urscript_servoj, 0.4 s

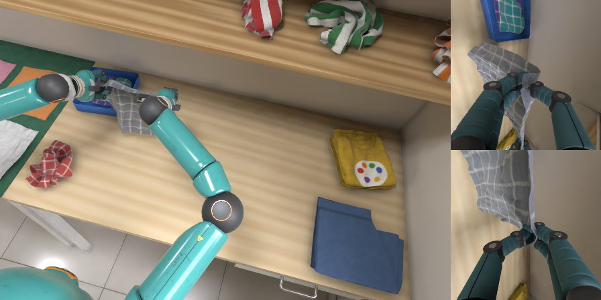R joints 126 59 -76 85 70 -65 56, 724 -113 1070, 73 13 -67, 68 3 74, 0, tips 0 -1 144, 12 3 147, -12 4 148. L joints 121 54 -67 85 62 -75 -119, 721 104 1078, 75 -6 -66, 67 3 75, 0, tips 0 4 145, 12 -2 146, -12 -3 147. Torso joints 380. Base. Camera 111 -402 1842, 53 8 -84, 25 -97 6
servoj([2.1935, 1.0255, -1.3307, 1.4910, 1.2220, -1.1411, 0.9787]) # right
rq_move(255) # right
set_thumb([0.000, -0.001, 0.144]) # right
set_index([0.012, 0.003, 0.147]) # right
set_middle([-0.012, 0.004, 0.148]) # right
servoj([2.1169, 0.9484, -1.1622, 1.4900, 1.0739, -1.3148, -2.0842]) # left
rq_move(255) # left
set_thumb([0.000, 0.004, 0.145]) # left
set_index([0.012, -0.002, 0.146]) # left
set_middle([-0.012, -0.003, 0.147]) # left
set_torso([0.380])
set_base([0.000, 0.000, 0.0000])

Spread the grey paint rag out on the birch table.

servoj([2.1504, 1.0438, -1.3439, 1.5658, 1.1753, -1.1283, 1.0392]) # right
set_thumb([0.000, 0.026, 0.126]) # right
set_index([0.012, -0.021, 0.132]) # right
set_middle([-0.012, -0.021, 0.133]) # right
servoj([2.0822, 0.9683, -1.1972, 1.5664, 1.0453, -1.2974, -2.0200]) # left
set_thumb([0.000, -0.024, 0.126]) # left
set_index([0.012, 0.020, 0.133]) # left
set_middle([-0.012, 0.022, 0.132]) # left
